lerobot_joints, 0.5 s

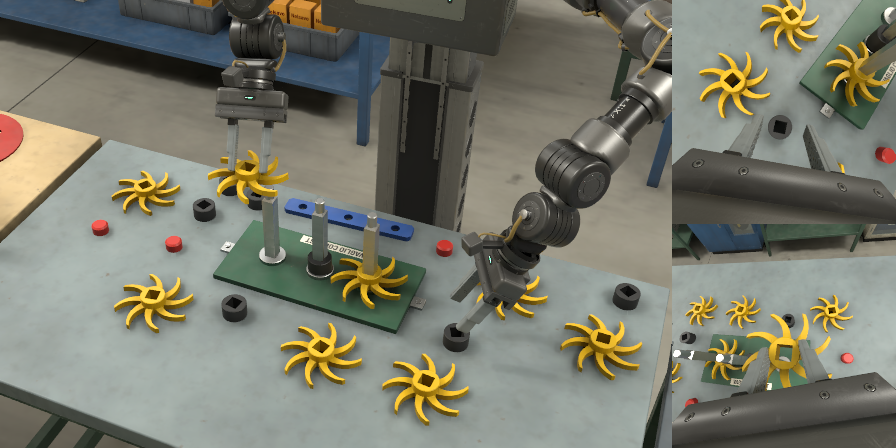R joints 109 26 -112 122 -63 -30 -11, 567 -138 1066, 60 14 -79, 24 -97 0, 40. L joints 95 39 -124 84 -31 17 -106, 628 250 927, 19 -46 -87, -92 -39 0, 57. Torso joints 791. Base. Camera 1608 386 1932, -72 -25 -65, -34 94 1
{"right_j1.pos": 109.2, "right_j2.pos": 25.7, "right_j3.pos": -111.8, "right_j4.pos": 121.9, "right_j5.pos": -63.3, "right_j6.pos": -29.6, "right_j7.pos": -10.7, "right_grip.pos": 37, "left_j1.pos": 95.2, "left_j2.pos": 38.7, "left_j3.pos": -123.9, "left_j4.pos": 83.5, "left_j5.pos": -31.0, "left_j6.pos": 16.9, "left_j7.pos": -105.6, "left_grip.pos": 51, "t1.pos": 791.1, "forward.pos": 0.0, "left.pos": 0.0, "turn_left.pos": 0.0}

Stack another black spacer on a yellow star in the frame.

{"right_j1.pos": 109.3, "right_j2.pos": 20.3, "right_j3.pos": -112.5, "right_j4.pos": 122.5, "right_j5.pos": -64.2, "right_j6.pos": -30.6, "right_j7.pos": -5.3, "right_grip.pos": 28, "left_j1.pos": 95.2, "left_j2.pos": 38.7, "left_j3.pos": -123.9, "left_j4.pos": 83.6, "left_j5.pos": -31.0, "left_j6.pos": 16.8, "left_j7.pos": -105.6, "left_grip.pos": 51, "t1.pos": 791.0, "forward.pos": -0.2, "left.pos": 0.0, "turn_left.pos": 0.0}
